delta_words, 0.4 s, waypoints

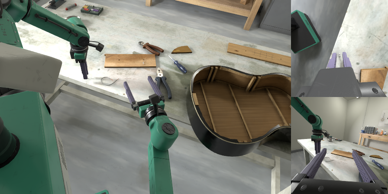R 2 555 552, -36 0 93, 93 0 36, 80. L -234 685 720, 0 100 0, -7 0 100, 18. Camera 714, 4 75 66, 100 -5 0

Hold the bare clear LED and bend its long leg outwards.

R right 0 L down 16 tipaway 0
